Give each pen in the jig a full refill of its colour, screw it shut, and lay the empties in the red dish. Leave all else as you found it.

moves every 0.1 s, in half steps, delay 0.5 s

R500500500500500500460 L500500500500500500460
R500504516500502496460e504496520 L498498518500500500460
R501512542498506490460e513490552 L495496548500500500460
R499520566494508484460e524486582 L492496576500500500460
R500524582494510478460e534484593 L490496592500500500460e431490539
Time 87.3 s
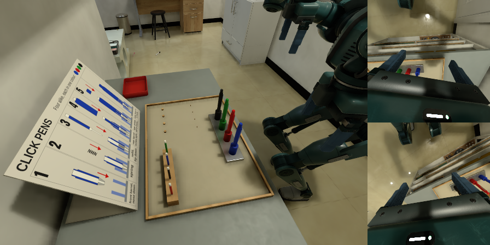C546 R591562403500600500487500401110e600540470 L581583320501600500487500401110e630560274

R500524588494512478460e542484593 L490494600500500500460e429474545
R500524592494512478460e544490585 L490492604500500500460e429464549
R500524592494512476460e546494579 L490494604500500500467e437456555
R500524590494512476466e543506569 L490494602e443446557
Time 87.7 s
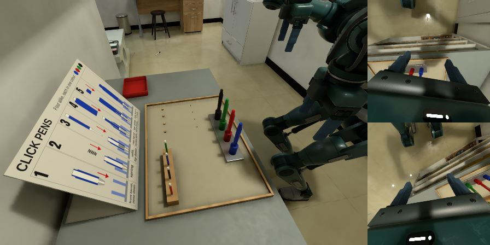C546 R591564409505600499484500401085e601539475 L580582327501600500487500401082e626560276

R500524588494512478500e537522561 L490494602502500502500e449446563
R500526590494512476500e535532555 L490494602e449460569
R500524590496512476500e535530549 L490494602e454462577
R498524588496512478500e537514541 L490494602e458460583
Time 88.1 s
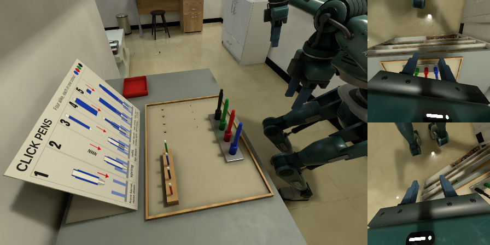C546 R591569429521597493476498403049e609536495 L578581349501600500487500401046e610556286

R500522578496510480500e533508533 L490492602e462468587
R499516562496508484500e524506523 L490494602
R499512538498504490500e510502510 L490496602
L490494602
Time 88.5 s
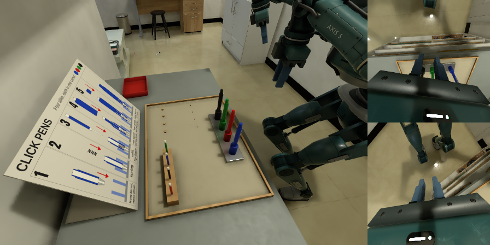C546 R591575448537592485467498406020e618540510 L576580371500600500487500401027e598545300

L492496590
L493498570
L497500542
L498500518
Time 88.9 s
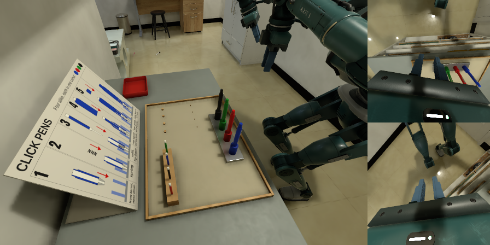C546 R591579464548585478460499408020e625543517 L573578394500600500487500401027e589538319

hold
R500500500
hold
B502500503
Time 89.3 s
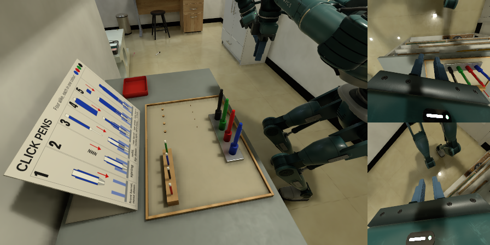C546 R591579464549585479460500408020e625542518 L571578412500600500487500401027e585536338

B506500513
B513501525
B520501538
B525501549
B529502558
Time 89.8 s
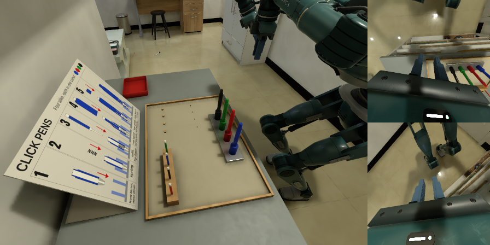C546 R591579464549585479460500408020e625542517 L571578412500600500488500401027e585536340

B533503565
B537503571
B538503575
B538503576
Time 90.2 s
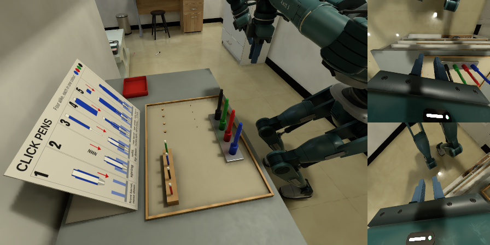C546 R579579457550585483468500405020e612542514 L564578403500600500496500400027e584536334

B537504575
B536503571
B533503565
B530502559
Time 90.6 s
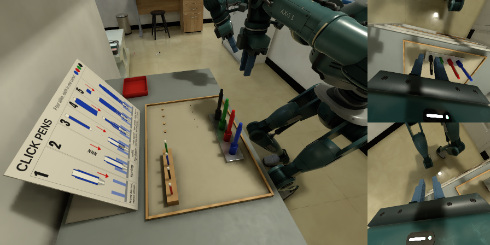C546 R555579435553585494488500401020e578542499 L551578380500600500517500401027e585536317

B525502550
B520501540
B514501528
B508500515
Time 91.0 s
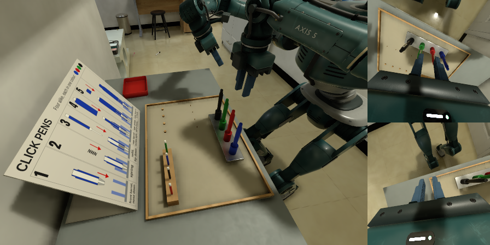C546 R534579407553585506511500401020e541542473 L543578352500600500538500408027e590536298

hold
hold
hold
hold
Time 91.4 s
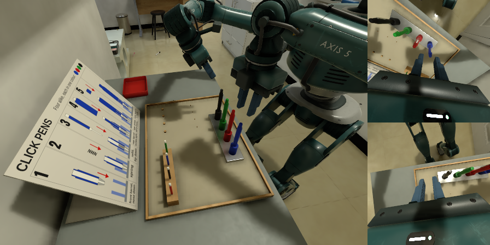C546 R524579386552585513525500403020e520542451 L541578334500600500551500414027e596536286

hold
hold
R496514500 L496518500500506500500
R492526500500502500500 L494536500500512500500
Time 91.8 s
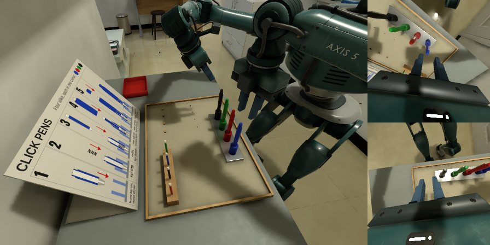C546 R524579384551585514526500404020e517542448 L541578332500600500552500415027e597536284

R492522500 L494534500500510500500
L496518500500506500500
L498508500
L500504500500502500500
L500502500
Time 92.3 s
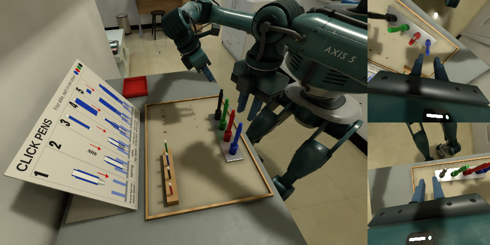C546 R523581384551585514526500403020e517543447 L540580332500600500550500413027e596537284

hold
hold
hold
hold
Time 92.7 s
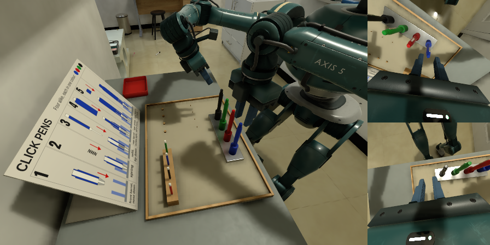C546 R522583384551585513525500403020e517544448 L539584332500600500546500411027e596540283

L500520500500508500500
L500544500500518500500
L498564500500524500500
L498568500500526500500
L498560500500524500500
L500544500500526500500
L500524500500552500500e500510498
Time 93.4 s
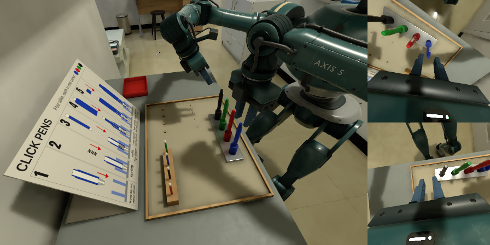C546 R522583384551585513525500403020e517544448 L539586332500600500543500410027e596541283

L500508500498584500500
L500500500498600500500
L500500502500604500500e500502500
L500500500500604500500
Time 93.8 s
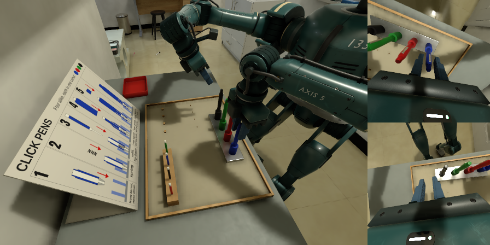C546 R522583384551585513525500403020e517544448 L539600332500600500526500403027e595549282

L500498498500604500500
L500500500500602500500
L500500500498602500500
L500500500498604500500e498498502
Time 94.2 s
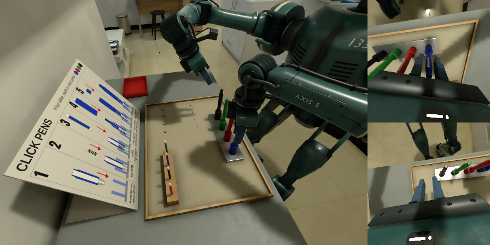C546 R522583384551585513526500403020e517544448 L539603332500600500471500404027e595551282

L500500500500606500500
L500500500500604500500
L500500500498604500500
L500500500498604500500
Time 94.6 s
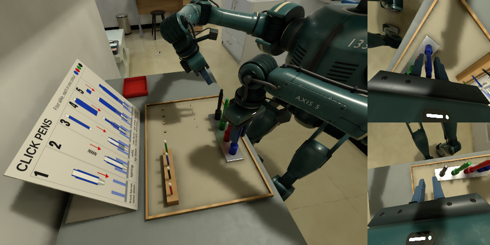C546 R522583384551585513525500403020e517544448 L539603332500600501412500452027e595552281

L500500500500604498500e496498504
L500500500500602498500
L500500500500604500500
L500500500500604500500
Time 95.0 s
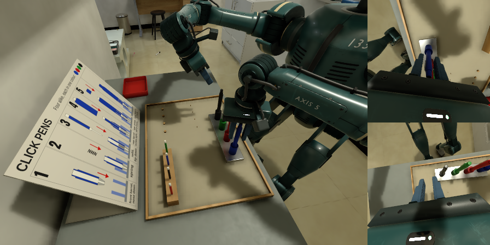C546 R522583384551585513525500403020e517544448 L539603332500600500407500538027e595553281

L500500500500604500500e500502500
L500500500500602500500
L500500500500596500500
L500500500500560500500
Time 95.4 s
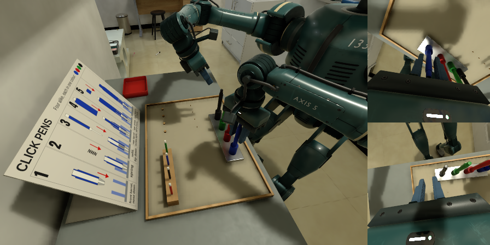C546 R522583384551585513525500403020e517544448 L539603332501600500452500588027e594553282

L500500500500522500500
hold
hold
L500500500500492500482
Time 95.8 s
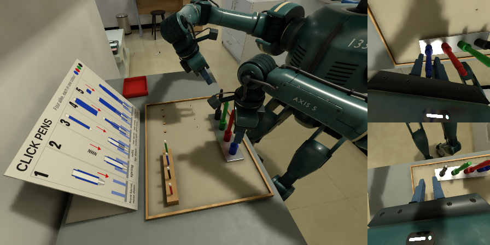C546 R522583384551585513525500403020e517544448 L539603332500600500537500593027e594555282

L500500500500482500500
L500500500500446500500e498492502
L500500500500410500500
L500500500500394502500
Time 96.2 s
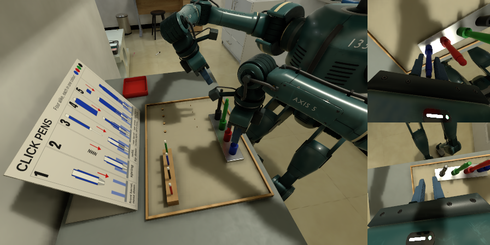C546 R522583384551585513525500403020e517544448 L539603332500600500553500585027e594555282

L500500500500392502500e500496500
L500500500500392500495
L500500500500392500500e500490502
L500500500500392500500
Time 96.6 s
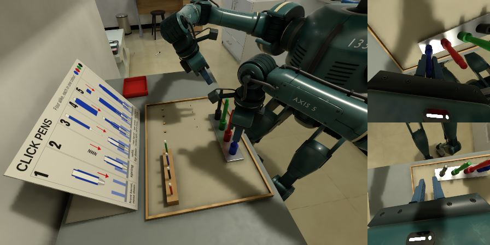C546 R522583384551585513525500403020e517544448 L539603332501600500535500594014e594554282

L500500500500392500500
L500500500500390500500
L500500500500390500500
L500500500500390500500e500492500
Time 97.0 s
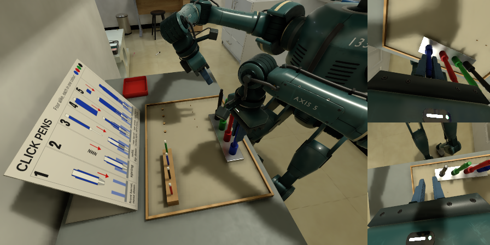C546 R522583384551585513525500403020e517544448 L539602332500600500457500590013e594554282

L500500500500390500500
L500500500500390500500
L500500500500392500500e502490500
L500500500500390500500
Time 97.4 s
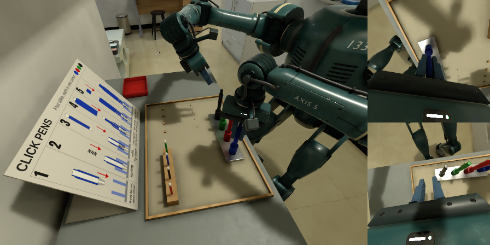C546 R522583384551585513525500403020e517545448 L539602332500600500405500530013e595553282

L500500500500392500500
L500500500500390500500
L500500500500392500500e500494500
L500500500500392500500
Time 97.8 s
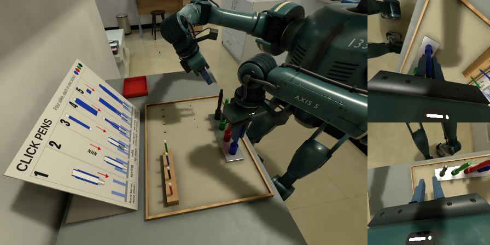C546 R522583384551585514526500403020e517544448 L539602332501600500413501450013e595552282

L500500500500390502500e502488500
L500500500500390502500
L500500500500390500500
L500500500500392500500
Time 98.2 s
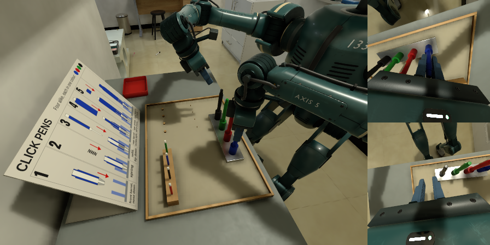C546 R522583384551585513525500403020e517544448 L539602332501600500478500402013e595550282

L500500500500390500500e500488502
L500500500500390502500
L500500500500392502500
L500500500500392500500e500492502
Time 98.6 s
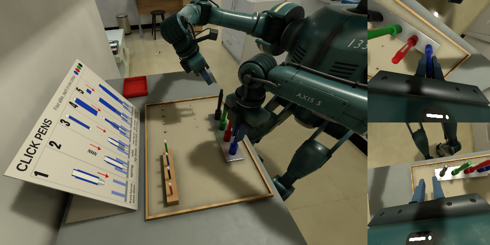C546 R522583384551585514525500403020e517544448 L539602332500600500557500418013e595548282

L498500500500398500500
L500500500500436500500
L500500500
hold
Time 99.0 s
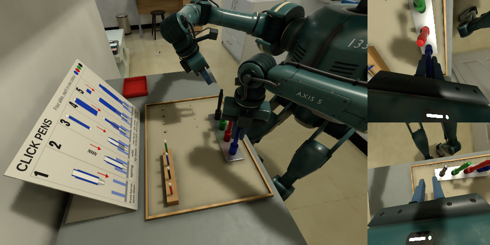C546 R522583384551585513525500403020e517544448 L539602332500600500599500486013e595547282

L500500500500500500500
hold
L500500500500508500515
L500500500500546500511e500500500
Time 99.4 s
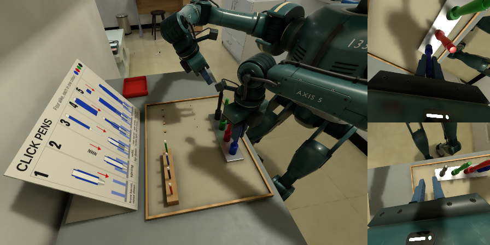C546 R522583384551585514526500403020e517544448 L539602332501600500586500551013e595545282

L500500500500586500500
L500500500500606500500
L500500500500610500500e500508498
L500500500500610500500
L500500500500610500500
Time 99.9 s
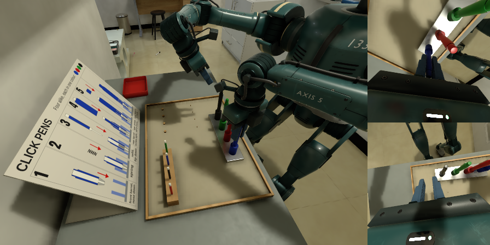C546 R522583384551585513525500403020e517544448 L539602332501600500586500550017e595545282

L500500500500610500500e500504500
L500500500500610500500
L500500500498610500500
L500500500498612498500
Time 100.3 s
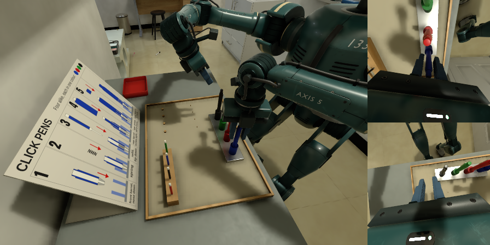C546 R522583384551585513525500403020e517544448 L539602332500600500598500480024e595547282

L500500500500610498500e496506502
L498500500500610500500
L500502500500610500500
L502502500500610500500e500504500
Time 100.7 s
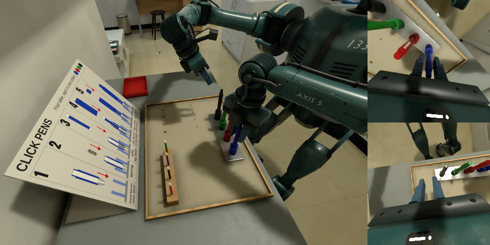C546 R522583384551585513525500403020e517544448 L539602332500600501542501409024e595549282

L500498500500610500500
L500498500498610500500
L500500500498610500500
L500500500500610500500e500498500
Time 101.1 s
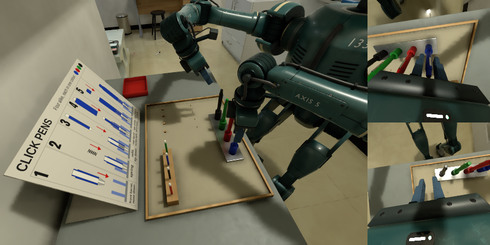C546 R522583384551585513526500403020e517544448 L539602332500600500471500404024e595550282

L500500500500612500500
L500500498500610500500
L500502500500610500500
L500502500500610500500
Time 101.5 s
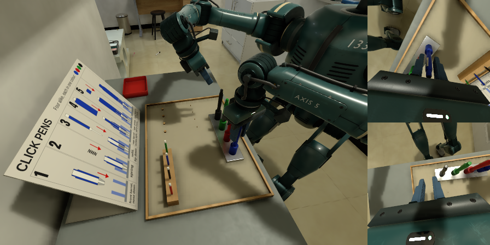C546 R522583384551585513525500403020e517544448 L539602332500600500410500457024e595552282

L500500500498610500500e498498502
L498498500498610500500
L500498500500610500500
L500500500500610500500
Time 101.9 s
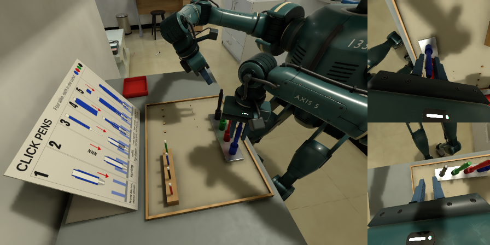C546 R522583384551585513525500403020e517544448 L539602332500600500408500538024e595553282

L500500500500612500500e500500500
L500502500500604498500
L500500500500562500500
L500500500500522500500
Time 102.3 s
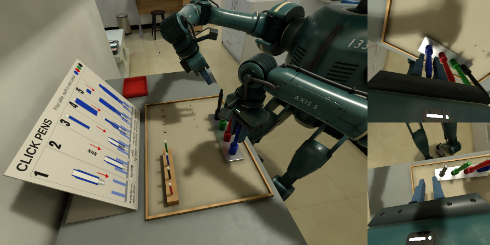C546 R522583384551585513526500403020e517544448 L539602332500600500466500594024e594553282

hold
hold
L500500500500494500485
L500500500500482500500
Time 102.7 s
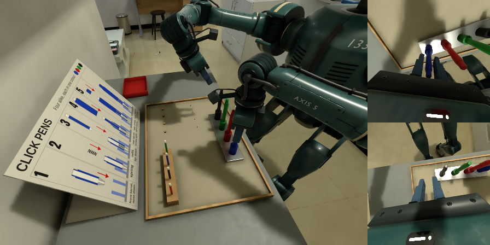C546 R522583384551585513525500403020e517544448 L539602332500600500545500589024e594554282

L500500500500446500500
L500500500500410500500e500496500
L500500500500394500500
L500500500500392502500
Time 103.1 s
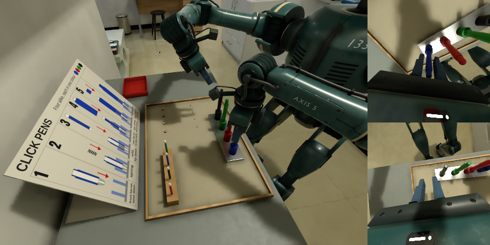C546 R522583384551585513525500403020e517544448 L539602332500600500554500584024e594554282

L500500500500390502495e500494500
L500500500500390500500
L500500500500392500500
L500500500500390500500e502490500
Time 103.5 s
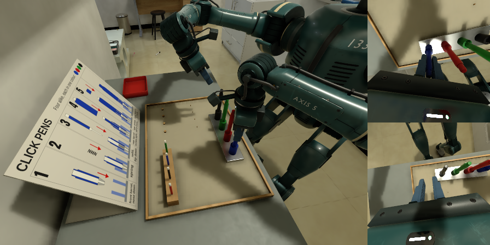C546 R522583384551585513525500403020e517544448 L539602332501600500518500598013e594554282

L500500500500390500500
L500500500500390500500
L500500500500390500500
L500500500500392500500
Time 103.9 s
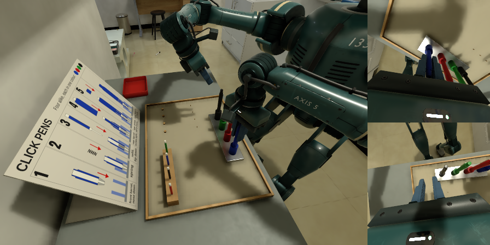C546 R522583384551585513526500403020e517544448 L539602332500600500440500580013e594553282

L500500500500390500500e500492500
L500500500500390500500
L500500500500390502500
L500500500500392502500e502490500
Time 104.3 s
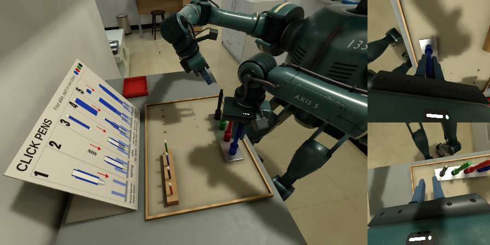C546 R522583384551585513525500403020e517544448 L539602332500600500400500510013e595552282

L500500500500390500500
L498500500500390500500
L500500500500390500500
L500500500500392502500e502488500
